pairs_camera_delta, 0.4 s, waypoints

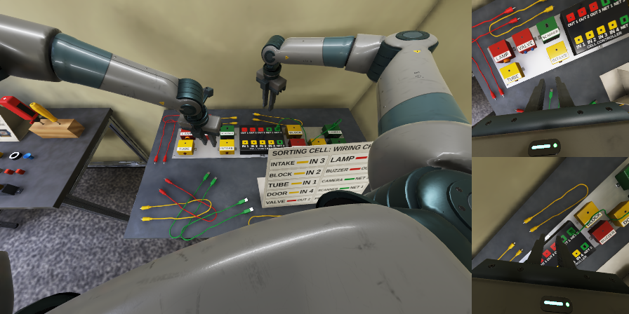R 158 -252 776, 10 46 88, 62 66 -42, 28. L -106 -59 638, 5 35 94, 97 20 -13, 28. Base. Head -19 58. Camera 1486, 0 -52 -85

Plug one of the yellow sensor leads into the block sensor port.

R: position x=-23 y=-14 z=+59 rotation rx=-6.0 ry=+2.2 rz=+29.5 | L: position x=+0 y=+0 z=+0 | base forward=+0 left=+0 turn_left=+0.0
